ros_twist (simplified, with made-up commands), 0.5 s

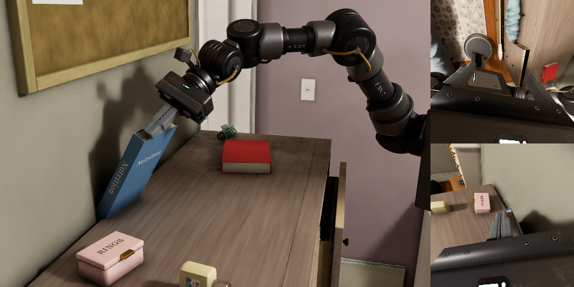R 761 -478 206, 81 -14 -57, 12 -92 38, 0. L 366 70 349, 3 -27 -96, 21 -94 27, 110. Camera 1321 199 458, -70 -64 -31, -67 74 -1

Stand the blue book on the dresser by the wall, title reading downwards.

right_twist: {linear: {x: 0.048, y: -0.092, z: 0.041}, angular: {x: -0.05, y: -0.24, z: -0.08}}
right_gripper: {position: 0.005}
left_twist: {linear: {x: 0.000, y: 0.000, z: 0.000}, angular: {x: 0.00, y: 0.00, z: 0.00}}
left_gripper: {position: 0.110}
